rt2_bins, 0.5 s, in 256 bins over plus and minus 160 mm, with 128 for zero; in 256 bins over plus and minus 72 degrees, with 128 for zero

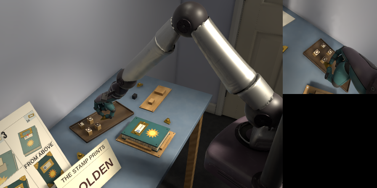R 605 204 79, -7 4 -100, 97 22 -6, 2, tips 18 34 106, 18 58 108, 6 45 63, -10 42 56, -22 42 51. Base. Camera -198 748 887, 59 -55 -58, -68 -73 0

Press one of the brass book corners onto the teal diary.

0 98 55 117 130 132 124 255 128 128 128 128 128 128 128 128 128 128 128 128 128 128 128 128 128 128
